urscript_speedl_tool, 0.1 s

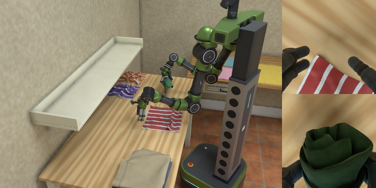R 186 1101 2006, 1 100 0, 83 -1 55, 24, tips 0 -19 145, 12 21 146, -12 23 146. L -39 1096 1538, -23 97 -4, -21 0 98, 60, tips 0 39 145, 12 -38 146, -12 -38 146. Base. Camera 1182, -1 51 86, 100 2 0

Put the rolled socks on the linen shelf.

speedl(in_tool([-0.001, 0.003, -0.004, 0.00, 0.00, 0.00]), a=5) # right
rq_move(212) # right
set_thumb([0.000, 0.000, 0.000]) # right
set_index([0.000, 0.000, 0.000]) # right
set_middle([0.000, 0.000, 0.000]) # right
speedl(in_tool([0.000, 0.000, 0.000, 0.00, 0.00, 0.00]), a=5) # left
rq_move(133) # left
set_thumb([0.000, 0.000, 0.000]) # left
set_index([0.000, 0.000, 0.000]) # left
set_middle([0.000, 0.000, 0.000]) # left
set_base([0.000, 0.000, 0.00])
